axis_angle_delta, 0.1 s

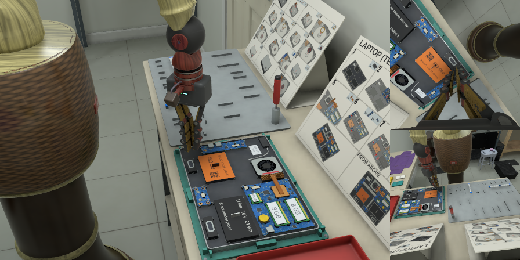R 440 -144 918, 1 1 -100, -87 49 0, 5. Camera 383 -1005 1539, 6 82 -56, 99 -10 -5

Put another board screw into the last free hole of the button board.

position: -0.2 -7.2 -0.1; rotation: -1.00 0.08 -0.05 0.8; gripper: 0.0
